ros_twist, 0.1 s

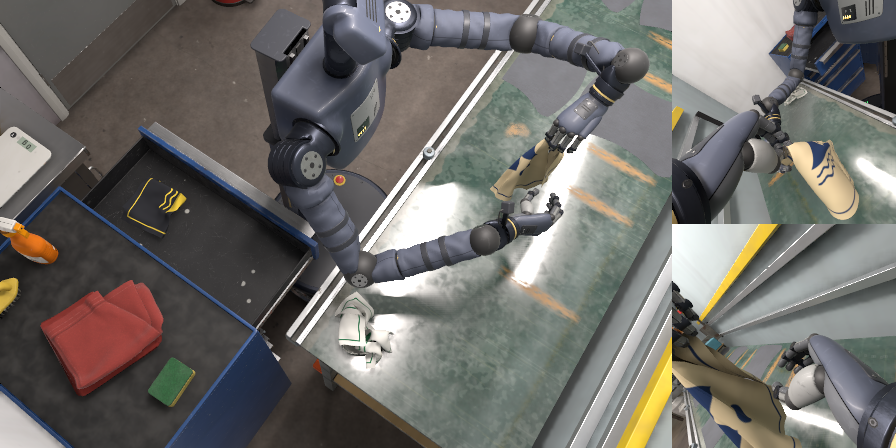R 585 86 238, -14 94 -31, 99 15 1, 26, tips 16 29 123, 21 69 125, 4 72 125, -12 72 122, -28 74 110. L 543 156 373, -3 -8 -100, 33 94 -9, 0, tips 13 -51 120, 22 -57 125, 3 -58 125, -12 -53 122, -28 -55 110. Base. Camera 485 -710 1581, -21 32 -92, 86 52 -2

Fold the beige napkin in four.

right_twist: {linear: {x: -0.009, y: 0.031, z: -0.015}, angular: {x: 0.00, y: 0.00, z: 0.00}}
right_gripper: {position: 0.026}
right_thumb: {thumb_x: 0.000, thumb_y: 0.000, thumb_z: 0.000}
right_index: {index_x: 0.000, index_y: 0.000, index_z: 0.000}
right_middle: {middle_x: 0.000, middle_y: 0.000, middle_z: 0.000}
right_ring: {ring_x: 0.000, ring_y: 0.000, ring_z: 0.000}
right_little: {little_x: 0.000, little_y: 0.000, little_z: 0.000}
left_twist: {linear: {x: 0.000, y: 0.000, z: 0.000}, angular: {x: 0.00, y: 0.00, z: 0.00}}
left_gripper: {position: 0.000}
left_thumb: {thumb_x: 0.000, thumb_y: 0.000, thumb_z: 0.000}
left_index: {index_x: 0.000, index_y: 0.000, index_z: 0.000}
left_middle: {middle_x: 0.000, middle_y: 0.000, middle_z: 0.000}
left_ring: {ring_x: 0.000, ring_y: 0.000, ring_z: 0.000}
left_little: {little_x: 0.000, little_y: 0.000, little_z: 0.000}
cmd_vel: {linear: {x: 0.000, y: 0.000}, angular: {z: 0.00}}
